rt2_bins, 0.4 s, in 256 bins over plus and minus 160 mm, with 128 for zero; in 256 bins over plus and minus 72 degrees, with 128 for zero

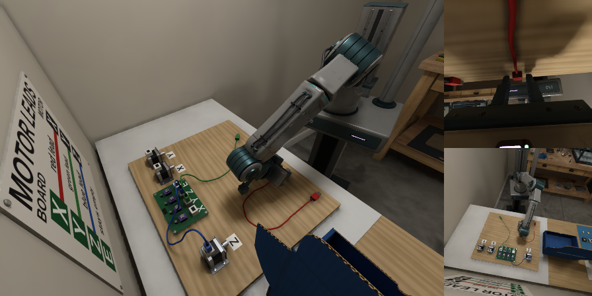R 527 -2 888, -75 18 -64, -23 -97 0, 28. Base. Camera 977 163 1397, -53 -52 -67, -66 75 -5

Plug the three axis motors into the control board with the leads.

0 128 128 127 128 128 128 255 128 128 128
